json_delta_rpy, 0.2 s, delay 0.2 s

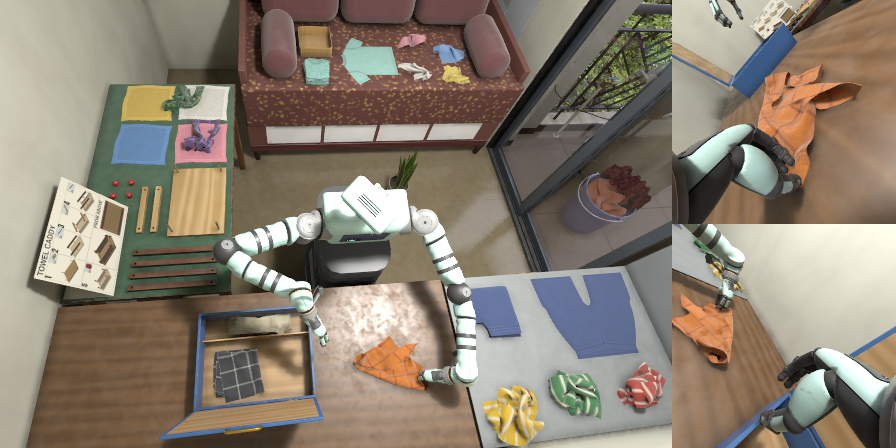R 483 -205 217, 16 8 -98, 89 41 18, 40, tips 12 13 104, 18 66 106, 3 66 105. L 644 215 13, 0 -2 -100, 2 100 -2, 10, tips 12 -27 105, 18 -51 105, 3 -49 106. Base. Camera 722 -301 1580, -44 13 -89, 11 99 9

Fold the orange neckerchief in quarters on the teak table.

{"left": {"position": {"x": -0.1, "y": -1.8, "z": 0.0}, "grip": 0.01, "thumb": {"thumb_x": 0.3, "thumb_y": -2.9, "thumb_z": 0.1}, "index": {"index_x": 0.0, "index_y": 2.5, "index_z": 0.2}, "middle": {"middle_x": 0.0, "middle_y": 3.3, "middle_z": 0.2}}}
